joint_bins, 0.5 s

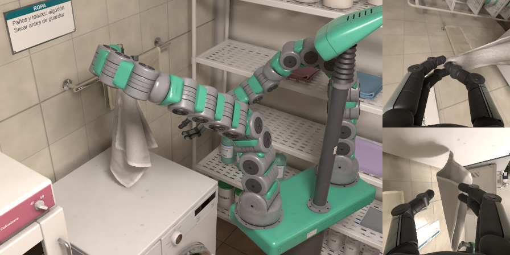R joints -40 3 -3 34 -53 -14 -55, 419 311 1071, 26 88 -41, -96 29 0, 46, tips 0 -32 145, 12 31 147, -12 31 147. L joints 27 6 23 5 30 39 -66, 452 551 1431, 78 -52 -34, -28 19 -94, 0, tips 0 5 144, 12 -8 148, -12 3 144. Camera -899 1138 2051, 71 -46 -53, -55 -84 0

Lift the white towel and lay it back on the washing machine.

92 128 114 123 187 140 136 93 128 128 128 128 128 128 128 128 128 128 128 128 128 128 128 128 1 128 128 128 128 128 128 128 128 128
